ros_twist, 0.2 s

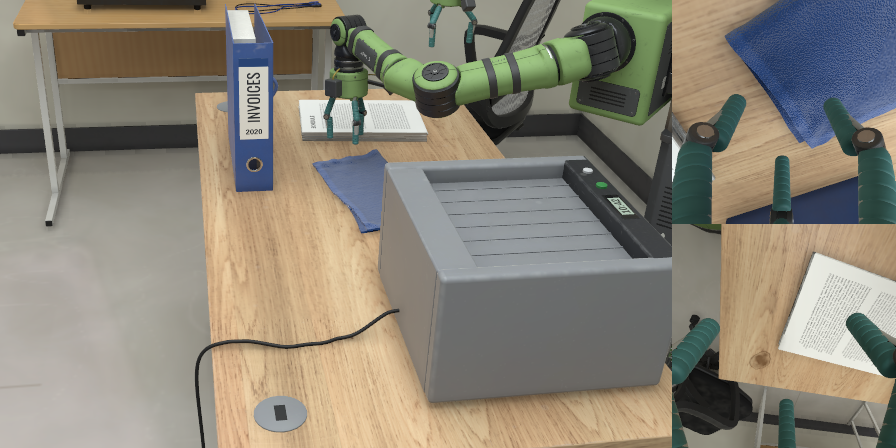R 474 54 225, 0 0 -100, 0 100 0, 102. L 533 346 67, -10 7 -99, -82 56 12, 70. Camera -484 1851 839, 50 -72 -48, -81 -58 4

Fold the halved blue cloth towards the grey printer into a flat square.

right_twist: {linear: {x: 0.000, y: 0.000, z: 0.000}, angular: {x: 0.00, y: 0.00, z: 0.00}}
right_gripper: {position: 0.102}
left_twist: {linear: {x: -0.001, y: 0.002, z: -0.075}, angular: {x: 0.00, y: 0.00, z: -0.09}}
left_gripper: {position: 0.070}
